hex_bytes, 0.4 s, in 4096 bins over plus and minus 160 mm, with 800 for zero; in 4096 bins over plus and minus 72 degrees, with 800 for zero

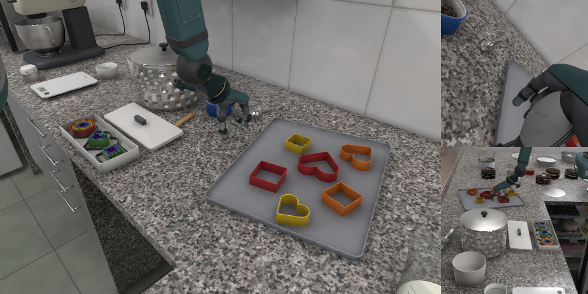R 29 424 715, 7 100 0, 74 -5 67, 41, tips 15 8 124, 15 85 125, 7 43 74. Base. Camera 498, -2 56 83, 100 3 0

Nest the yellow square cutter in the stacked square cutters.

51AB9987781C750798920800800800800800800800800800800800800
